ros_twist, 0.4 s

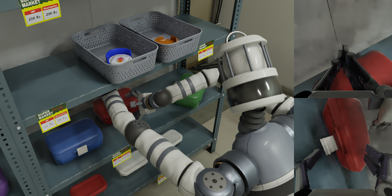R 703 80 56, 77 14 -62, 63 -31 71, 106. L 862 114 102, 79 -37 -49, -47 -88 -9, 0. Camera -116 599 834, 64 -48 -60, -61 -79 -2

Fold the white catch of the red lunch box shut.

right_twist: {linear: {x: 0.032, y: -0.001, z: 0.032}, angular: {x: 0.00, y: 0.00, z: 0.00}}
right_gripper: {position: 0.106}
left_twist: {linear: {x: -0.002, y: 0.002, z: -0.027}, angular: {x: 0.00, y: 0.00, z: 0.00}}
left_gripper: {position: 0.000}
